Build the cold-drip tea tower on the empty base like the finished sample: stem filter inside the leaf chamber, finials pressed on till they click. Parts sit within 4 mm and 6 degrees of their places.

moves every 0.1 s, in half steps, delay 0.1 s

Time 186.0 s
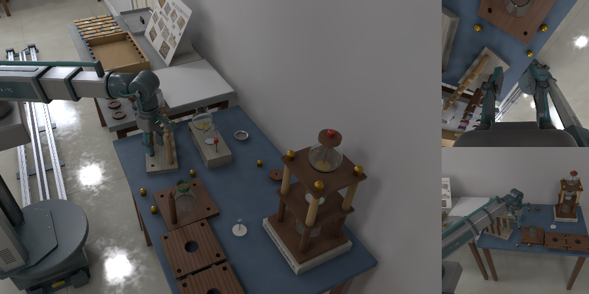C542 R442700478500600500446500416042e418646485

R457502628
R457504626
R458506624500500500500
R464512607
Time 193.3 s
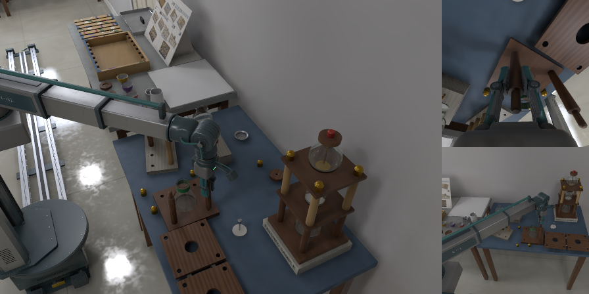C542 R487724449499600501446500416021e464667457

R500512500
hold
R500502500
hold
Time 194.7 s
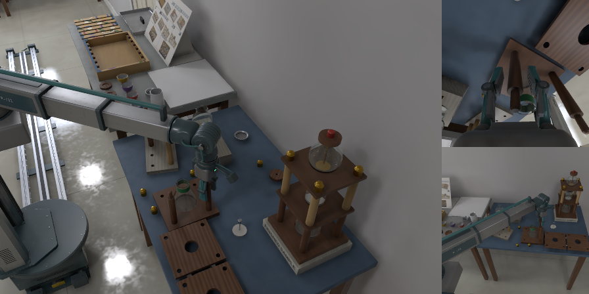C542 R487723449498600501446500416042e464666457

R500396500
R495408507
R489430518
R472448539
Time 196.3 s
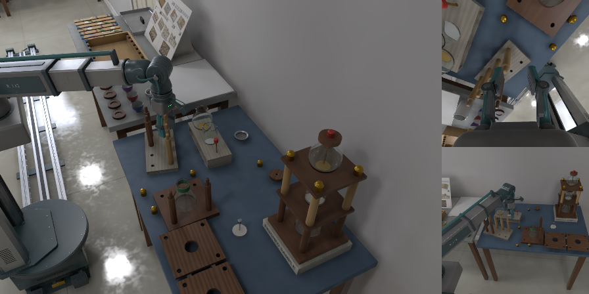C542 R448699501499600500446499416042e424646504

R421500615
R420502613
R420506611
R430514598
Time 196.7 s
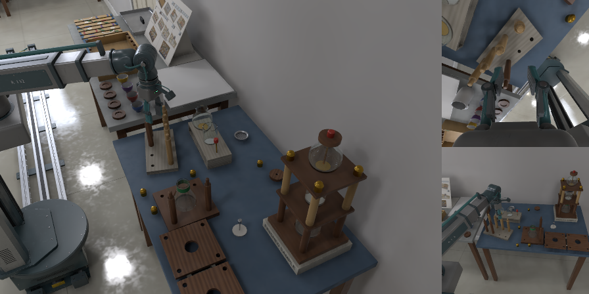C542 R434699521499600499446499416042e410646521

R445524577
R465540550
R482562527
R493580509
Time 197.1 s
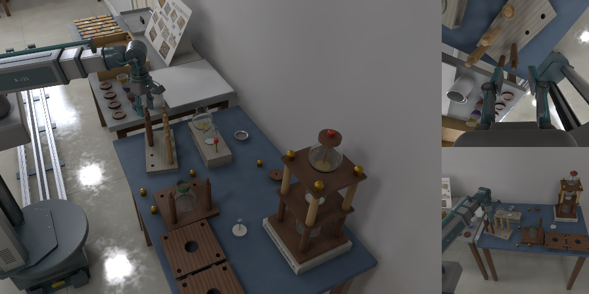C542 R427705531499600499446499416042e402651529

R498594502
R500590500
R500578500
R500554500
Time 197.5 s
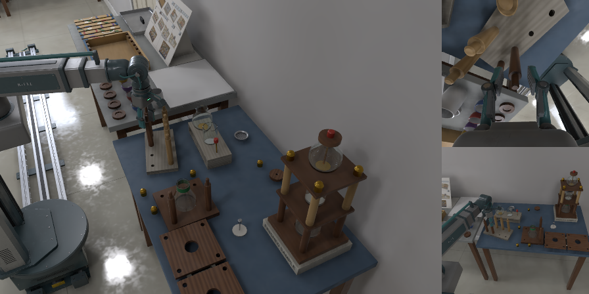C542 R426721532499600500446499416042e402664529

R500530500
hold
hold
hold
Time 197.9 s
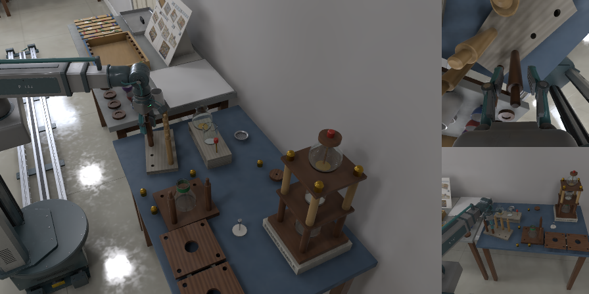C542 R426724532499600500446499416042e402667529

R500500500500500498472
hold
hold
R500500500500500500500
hold
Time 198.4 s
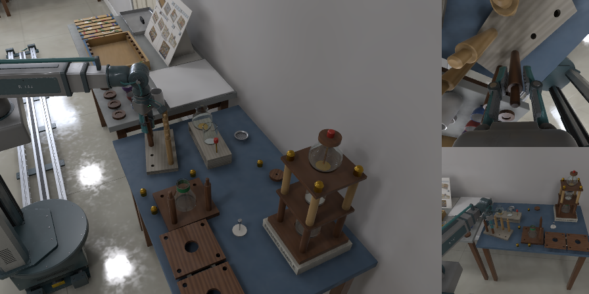C542 R426724532500600500446500416021e402667529

hold
R500496500
R500478500500500500492
R500456498
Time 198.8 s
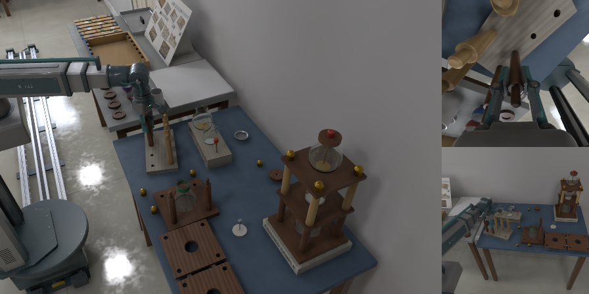C542 R426723532500600500446500416021e402666529

R501446492
R505448479
R513460451
R520472422
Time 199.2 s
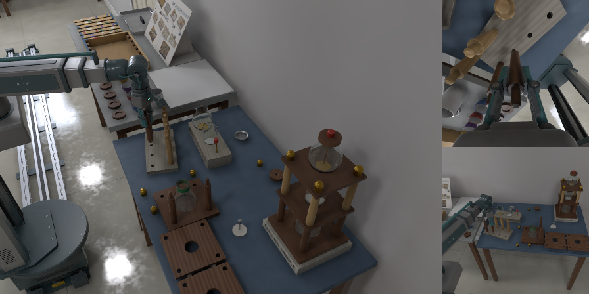C542 R427716530500600500446500416021e402660528

R527482397
R530490382
R533494375
R535498375
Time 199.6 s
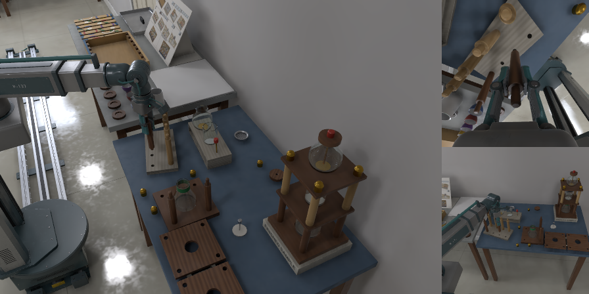C542 R432712510500600500446500416021e407657511

R537502375
R537504375
R537506373
R535506373500500500500
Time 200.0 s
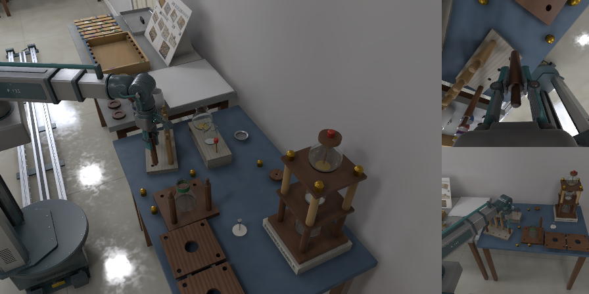C542 R438713489500600500446500416021e414657493

R534510377
R531516384
R526524405
R520528430
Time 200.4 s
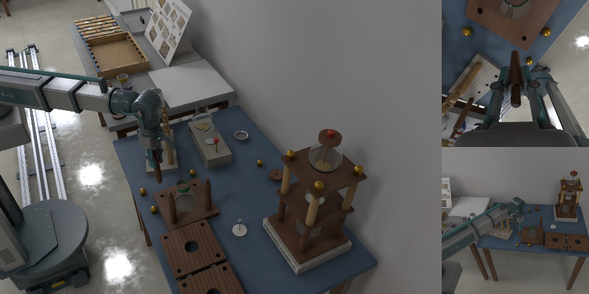C542 R444715469500600501446500416021e420659476

R510522462
hold
R501504496
R500500500
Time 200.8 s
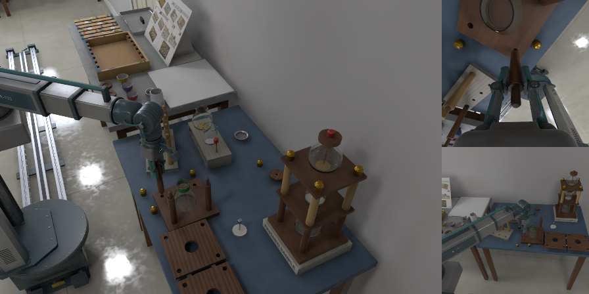C542 R445718464500600500446500416021e422662472

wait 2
R500510500
R500522500
R502534500
R502536500
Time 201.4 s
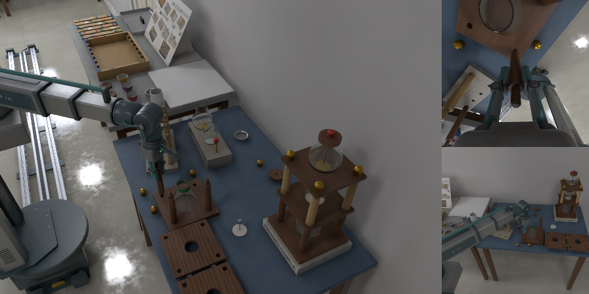C542 R445720464500600500446500416021e422664472

R500526500
R500514500
hold
hold
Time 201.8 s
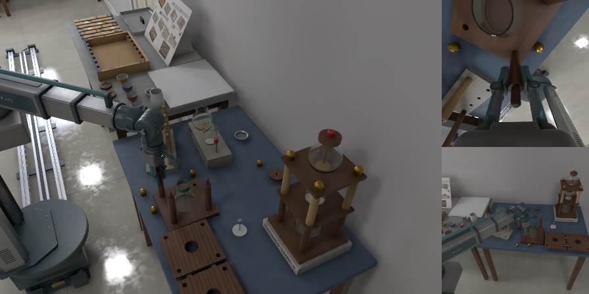C542 R445724464500600500446500416021e422667472

R500502500500500500521
hold
hold
hold
hold
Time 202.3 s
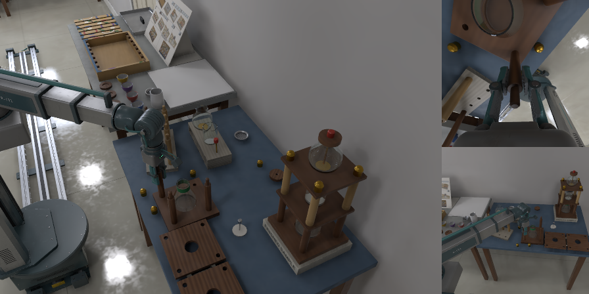C542 R445725464500600500446500416033e422667472

hold
R500480500
R500444500
R500414500
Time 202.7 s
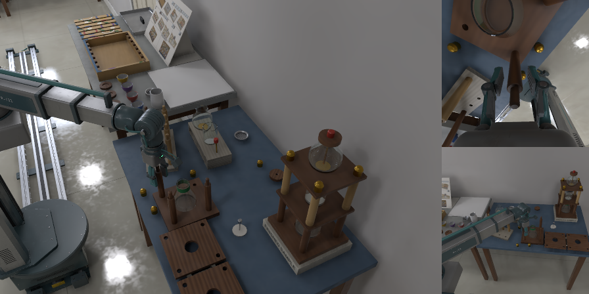C542 R445723464500600500446500416042e422664472

R500404500
R497414509
R493432521
R485450545
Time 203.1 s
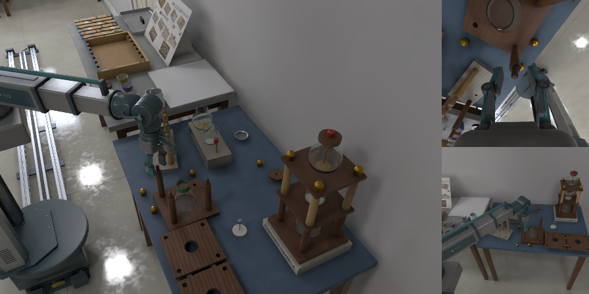C542 R445709464500600500446500416042e422654472

R475462575
R467474600
R464480619
R463486625
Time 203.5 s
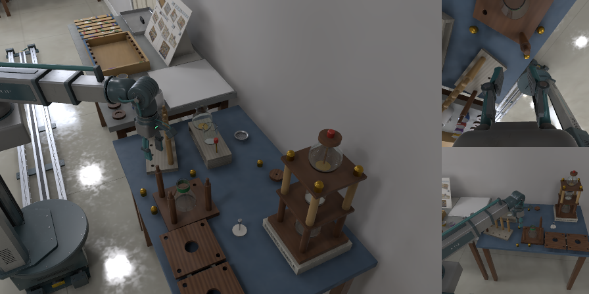C542 R441701477500600500446500416042e416647486

R463490627
R465492629
R467496630
R469498630
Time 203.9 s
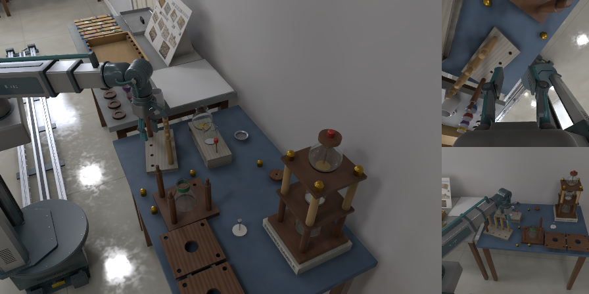C542 R436700496500600500446500416042e411646500

R469500630
R469500630
R469500630
R471502628
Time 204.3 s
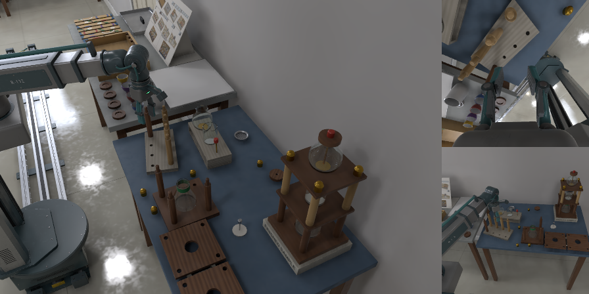C542 R430699518500600500446500416042e406646519

R471504626
R474512609
R481522584
R488542552
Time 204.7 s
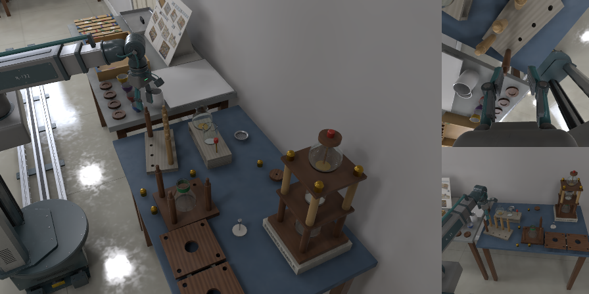C542 R425701541500600500446500416042e400648539

R494562527
R498582510
R498592502
R500590500
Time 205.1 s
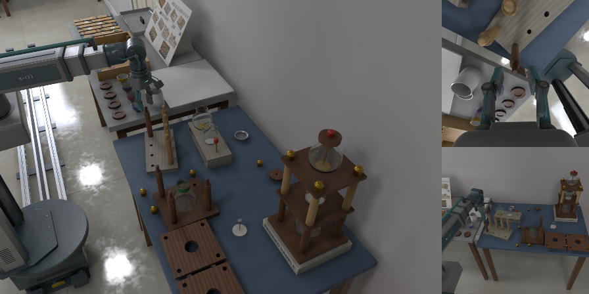C542 R424709546500600500446500416042e400655542

R500578500
R500556500500500498500
R500530500
hold
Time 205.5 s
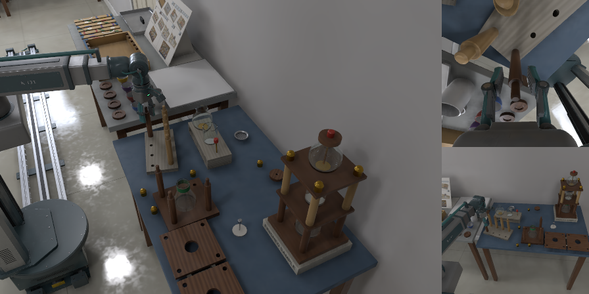C542 R424724547500600500446500416042e399667542

hold
hold
R500500500500500500472
hold
hold
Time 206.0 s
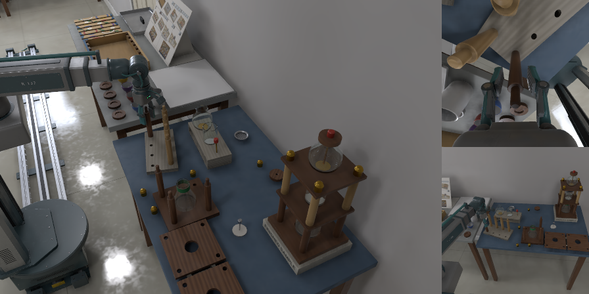C542 R424725547500600500446500416041e399667542

hold
hold
hold
hold
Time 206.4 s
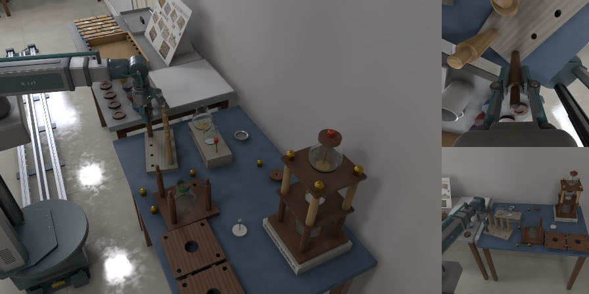C542 R424725547500600500446500416021e399667542

R500500500500500500492
R500488500
R500466500
R501450496
R502446488
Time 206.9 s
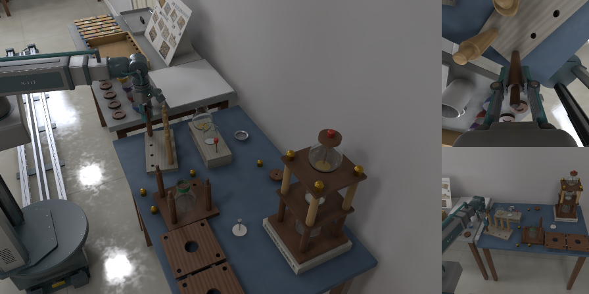C542 R424720546501600500446500416021e399663541

R503452465
R506458436
R510462407
R515468388
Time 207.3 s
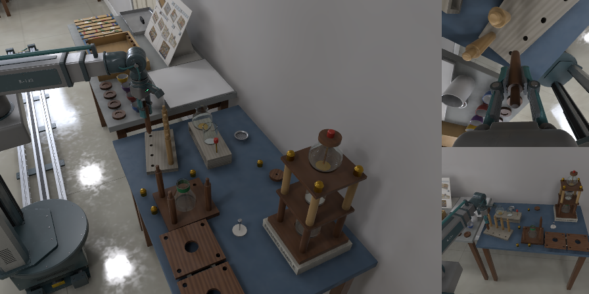C542 R425713537500600500446501416021e400657534

R522474377
R527478374
R537482373
R546488376
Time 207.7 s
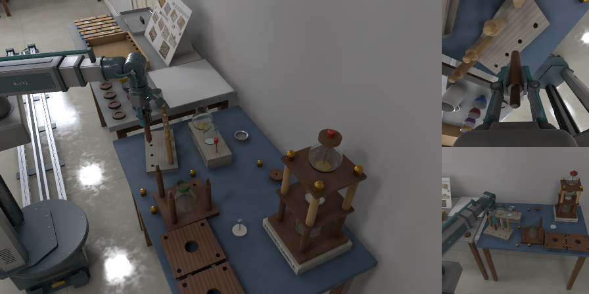C542 R429708517500600501446501416021e404654517

R556496380
R568502388
R579508397
R591514405
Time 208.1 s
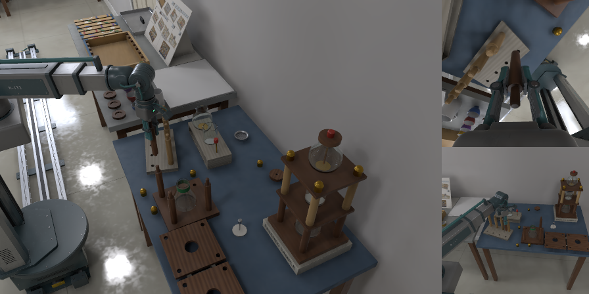C542 R440708497500600501446501416021e415653501

R598518414
R606520423
R611524434
R613528444
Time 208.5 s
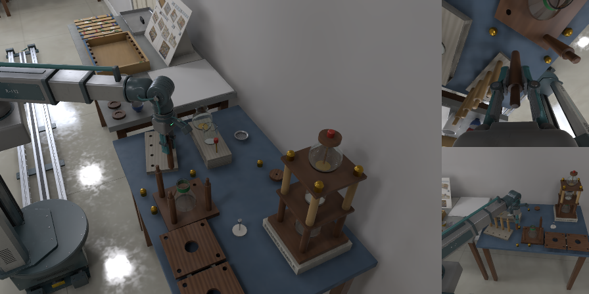C542 R457712484500600500446500416021e433656489

R602532456
R581538471
R552534484
R525524492
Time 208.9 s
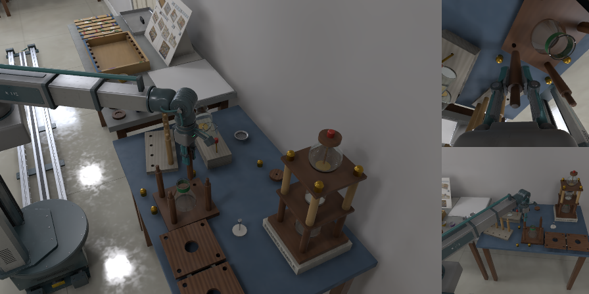C542 R472718478500600500446500416021e448661483

hold
hold
hold
R500508502
R498518502
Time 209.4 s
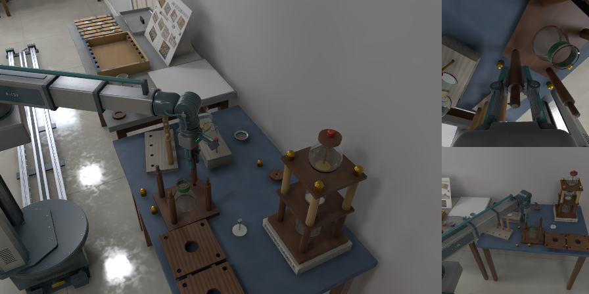C542 R473719477500600500446500416021e449662483

R498530502
R500534500
R500526500
hold
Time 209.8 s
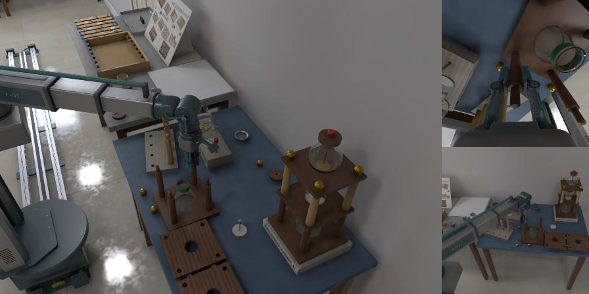C542 R473724477500600500446500416021e449667483

hold
hold
R500500500500500500540
R500500500500500500540
R500500500500500500540
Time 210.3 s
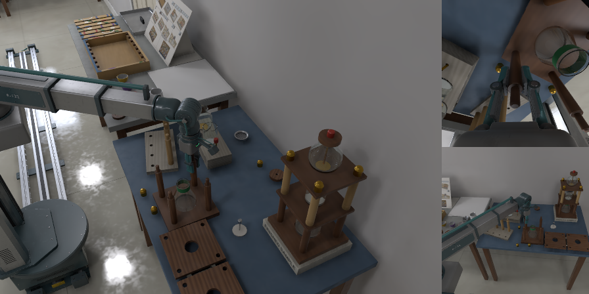C542 R473725477500600500446500416021e449667483

R500500500500500500540
R500500500500500500540
R500500500500500500540
hold
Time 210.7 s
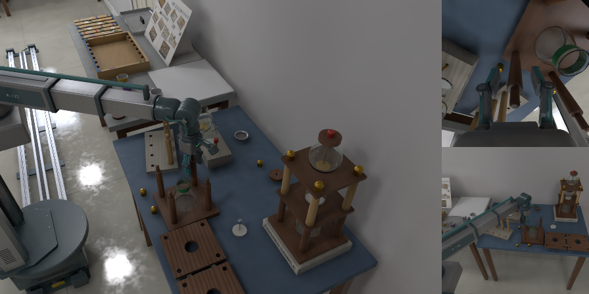C542 R473725477500600500446500416067e449667483

hold
hold
hold
R500494500
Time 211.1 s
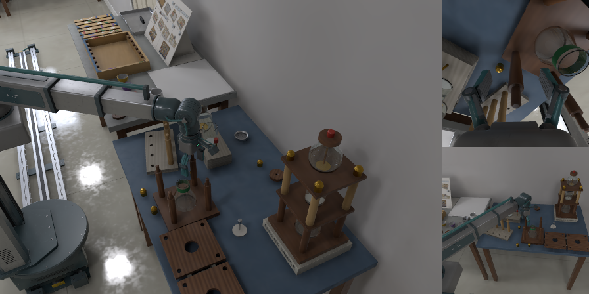C542 R473725477500600500446500416080e449667483

R500462500
R500424500
R500402500
R502402498
